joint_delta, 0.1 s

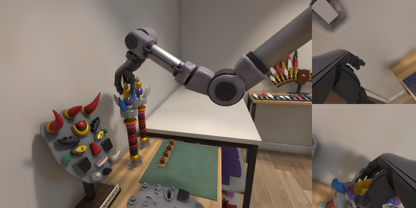R joints 41 4 83 -4 -87 9, 661 -320 347, 0 -1 -100, 98 -20 0, 36, tips 15 21 124, 23 72 125, 5 72 125, -11 40 66, -27 38 59. L joints 25 25 92 25 -80 1, 592 424 282, 0 0 -100, -100 0 0, 96, tips 15 12 123, 26 -105 124, 5 -106 125, -16 -106 122, -40 -102 103. Torso joints 650. Base. Camera 307 264 500, 35 -89 -30, -94 -34 -6

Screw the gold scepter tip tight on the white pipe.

R501523507574496434499t500500500i500500500m500500500r500500499l500500500 L500500500499500500500 B500500500
